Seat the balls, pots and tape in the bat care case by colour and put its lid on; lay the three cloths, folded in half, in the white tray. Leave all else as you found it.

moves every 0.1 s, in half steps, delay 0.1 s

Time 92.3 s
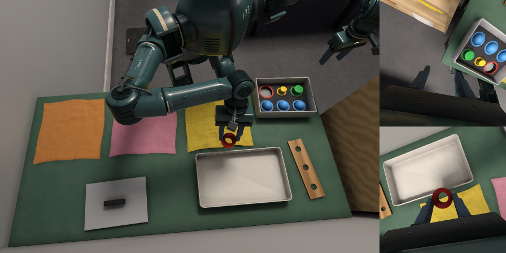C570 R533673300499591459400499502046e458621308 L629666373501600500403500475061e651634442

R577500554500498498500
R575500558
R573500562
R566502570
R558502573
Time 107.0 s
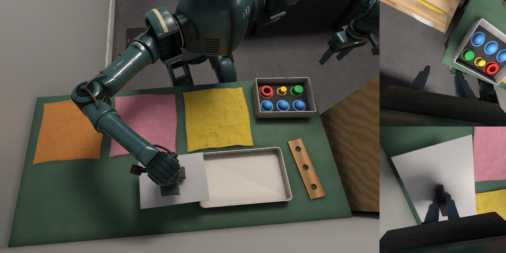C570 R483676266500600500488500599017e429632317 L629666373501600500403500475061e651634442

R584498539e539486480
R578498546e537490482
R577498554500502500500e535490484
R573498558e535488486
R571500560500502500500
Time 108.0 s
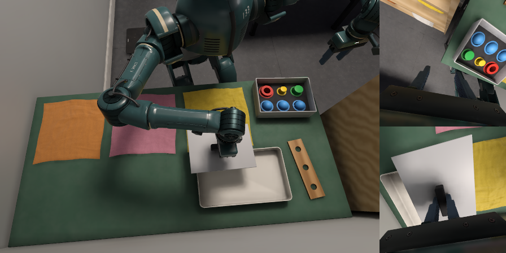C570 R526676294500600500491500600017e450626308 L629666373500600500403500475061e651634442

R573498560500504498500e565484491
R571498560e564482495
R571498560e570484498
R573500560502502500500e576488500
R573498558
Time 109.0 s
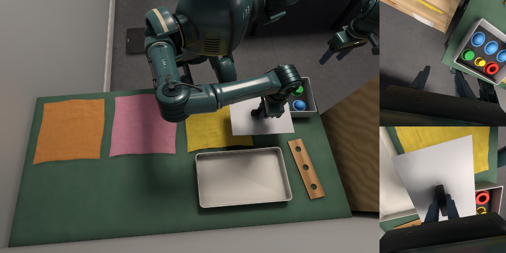C570 R562676324499600500496500600017e488620309 L629666373501600500403500475061e651634442

R573498560500502498500
R573498560
R573500560500502500500
R575502562500504500500
R573506562
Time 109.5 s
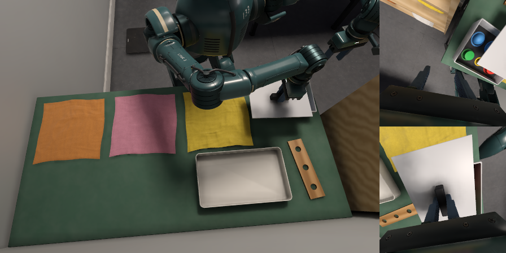C570 R583676341499600500498500600017e509619317 L629666373501600500403500475061e651634442

R556512547
R533518526
R514524509500502498500
R504524502
R500516500
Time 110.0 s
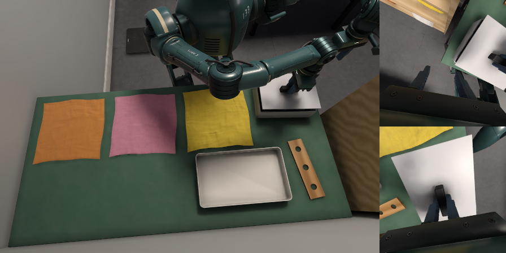C570 R593680350500600500499500600017e522622326 L629666373501600500403500475061e651634442

hold
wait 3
R498500498
R498504498
R498506500
R500506500
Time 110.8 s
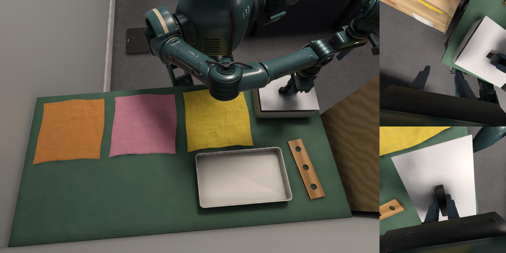C570 R593682350500600500500500600017e522623325 L629666373500600500403500475061e651634442

R500506500
R500508500
R500508500
R500506500
R500506500
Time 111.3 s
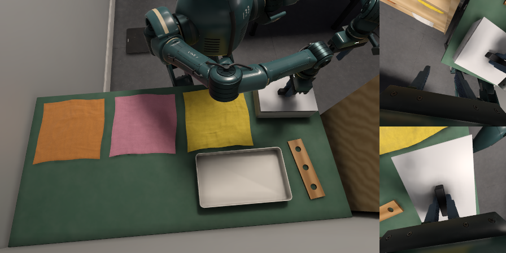C570 R593684350500600500500500600017e522624325 L629666373500600500403500475061e651634442

R500508500
R500508500
R500508500
R500510500
R500500500
hold
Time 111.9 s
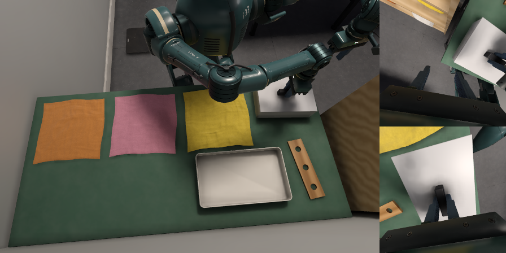C570 R593686350500600500500500600017e522625325 L629666373501600500403500475061e651634442

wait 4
R498502500
R498508500
R500514500
R500520500
R500522500
R500524500
R500526500
hold
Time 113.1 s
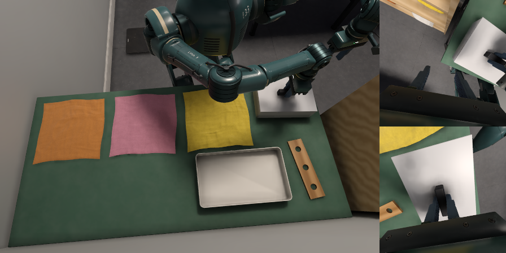C570 R593686350501600500500500600017e522625325 L628666373501600500403501475061e651634442

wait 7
R500520500
R500514500
R498510500
R500508502
R502506502
R502506500
hold
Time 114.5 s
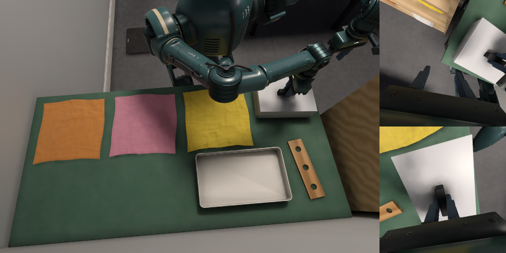C570 R593686350501600500500500600017e522625325 L629666373501600500403500475061e651634442

R500506498
R498506496
hold
R496506496
R494508498
hold
R498506502
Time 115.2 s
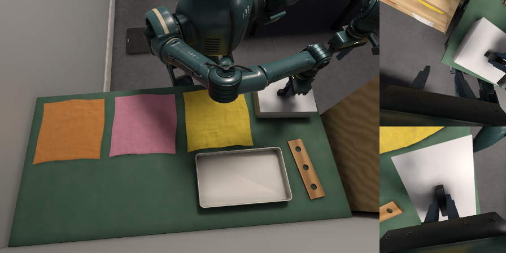C570 R593686349500600500500500600017e522625324 L629666373500600500403500475061e651634442

R498506504
hold
R498506506
R500506508
R502506506
R504506504
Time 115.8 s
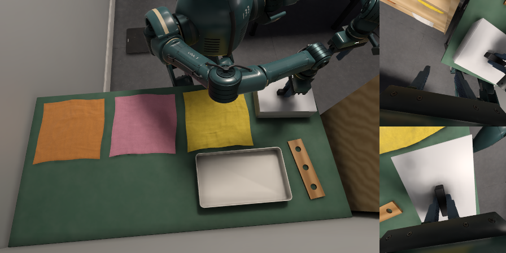C570 R593686350501600500500500600017e522625324 L629666373500600500403500475061e651634442

hold
R506508502
R506506502
R504506500
R502506498
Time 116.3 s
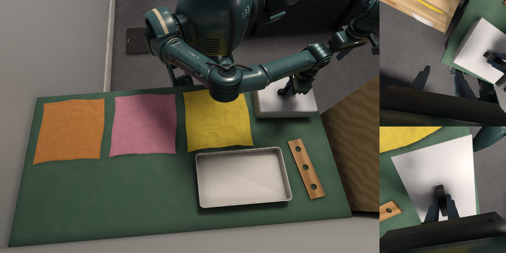C570 R594686350500600500500500600017e523625325 L629666373501600500403500475061e651634442

hold
R502506494
R500506492
hold
R498506494
R496506496
R494506496
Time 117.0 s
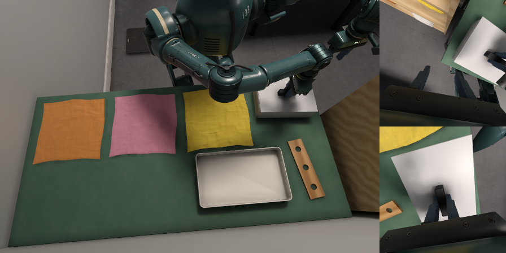C570 R594686349500600500499500600017e522625325 L629666373500600500403500475061e651634442

R492506498
hold
R496506500
hold
R494506504
R496506506
hold
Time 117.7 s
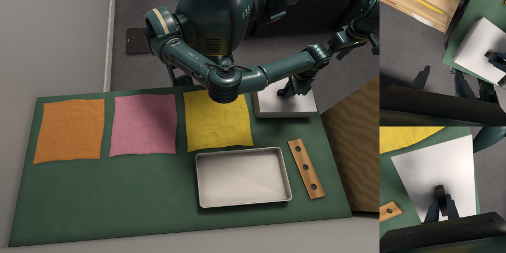C570 R593686349501600500500500600017e522625324 L629666373500600500403500475061e651634442

R498506508
R500506508
R502506506
R504506504
hold
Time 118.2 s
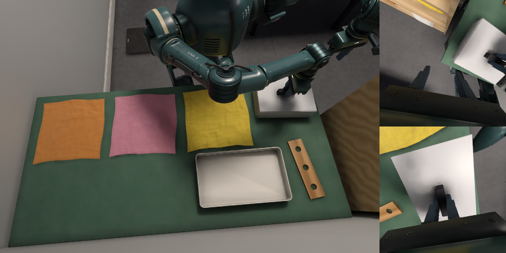C570 R593686350501600500500500600017e522625324 L629666373501600500403500475061e651634441

R506506502
R506506502
hold
R502506498
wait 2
R500506496
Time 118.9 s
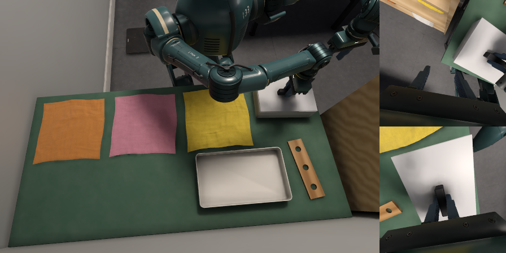C570 R593686350500600500500500600017e522625325 L629666373501600500403500475061e651634442

R498506496
R500506496
R500506496500502502500
R498506496
R496506496500500500500
R498506498500496500500
R498506500498494500500
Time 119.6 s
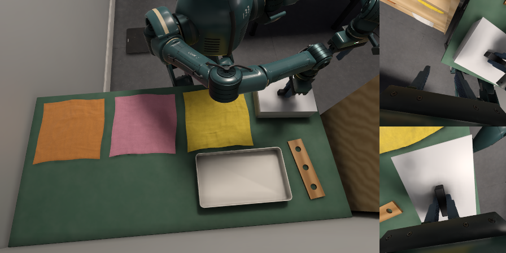C570 R593686350500600500500500600017e522625324 L629666373500600500403500475061e651634442

R500506500498498500500
R502506502
R502506502500502500500
R502506500500504500500
R502506500500506502500
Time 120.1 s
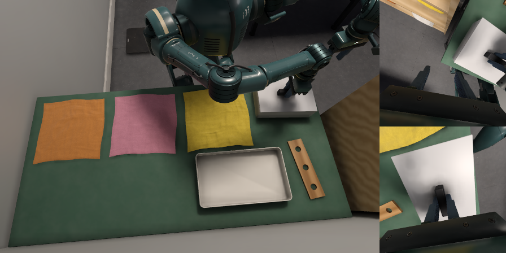C570 R593686350500600500499500600017e522625324 L629666373501600500403500475061e651634442

R502506502500504502500
R500506500500498500500
R500506498500496500500
R500506498500494500500
R498506500
